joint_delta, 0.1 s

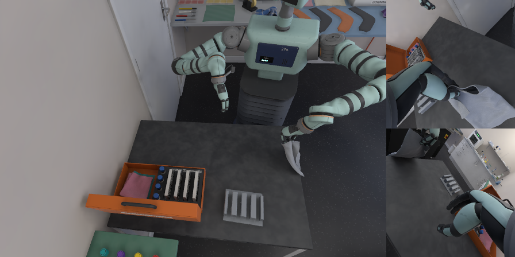R joints 49 61 -19 133 103 -111 74, 426 -185 222, 0 0 -100, 89 46 0, 36, tips 13 15 104, 18 64 105, 3 64 105. L joints 97 60 -87 95 132 -67 -11, 510 126 175, -5 19 -98, -20 96 20, 0, tips 13 -30 105, 17 -40 105, 3 -37 105. Torso joints 245. Base. Camera 1118 -35 1010, -54 -25 -80, -32 94 -8

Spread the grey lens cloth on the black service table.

R500500501500500500500501t500500500i500500500m500499500 L505442488469473507529500t502478491i499514493m502506496 B500500500
